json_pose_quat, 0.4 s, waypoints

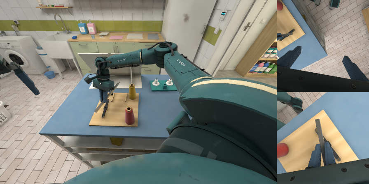R 514 -189 91, -15 32 -94, 93 37 -2, 11. L 460 69 318, 0 0 -100, 0 100 0, 110. Base. Head -44 42. Camera 90 -58 509, 54 -52 -67, -69 -72 0
{"right": {"position": [0.514, -0.189, 0.091], "rotation": [0.154, -0.554, -0.813, -0.090], "gripper": 0.011}, "left": {"position": [0.460, 0.069, 0.318], "rotation": [0.000, 0.000, 1.000, 0.000], "gripper": 0.110}, "base": [0.000, 0.000, 0.000], "head": [-0.766, 0.731]}

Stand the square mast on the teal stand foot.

{"right": {"position": [0.495, -0.243, 0.133], "rotation": [0.075, -0.759, -0.644, -0.058], "gripper": 0.000}}
